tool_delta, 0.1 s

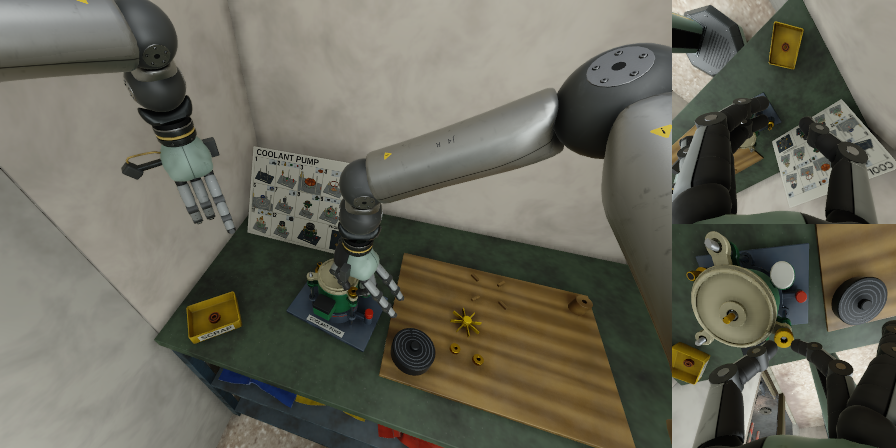R 40 584 374, -1 100 0, 87 1 -49, 15, tips 0 -17 144, 23 102 129, 0 16 146, -23 103 129. L -259 396 445, 0 100 0, -51 0 86, 35, tips 0 27 145, 23 -26 146, 0 -26 146, -23 -103 129. Base. Head -1 45. Camera 1621, 0 71 70, 100 0 0

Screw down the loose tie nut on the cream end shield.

R501500500500500448499t500500500i500499501m500500500r500499501 L500500500500500500500t500500500i500500500m500500500r500500500 B500500500
